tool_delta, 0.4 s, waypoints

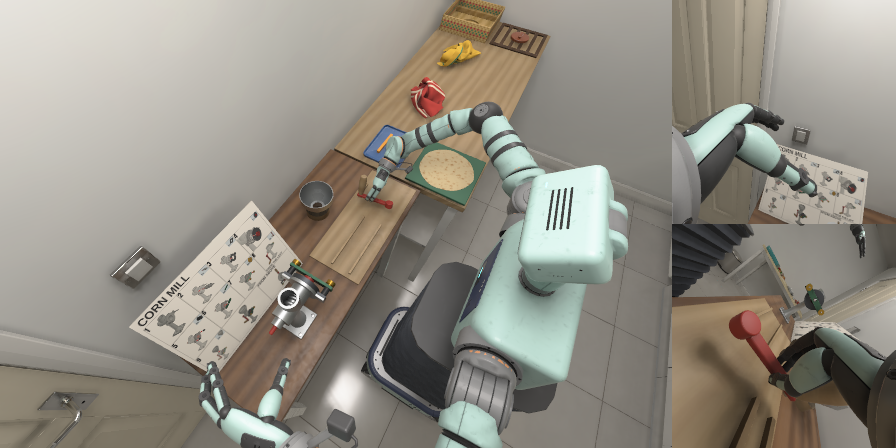R 130 925 663, -34 92 -19, -41 -33 -85, 12, tips 13 28 103, 17 52 105, 3 52 104. L -121 467 44, -20 50 84, 97 22 10, 81, tips 13 10 103, 18 -89 104, 3 -89 105. Base. Camera 982, 0 86 51, 100 0 0

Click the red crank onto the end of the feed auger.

R517514496502508450488t504532483i499476489m501490495 L500500500500500500500
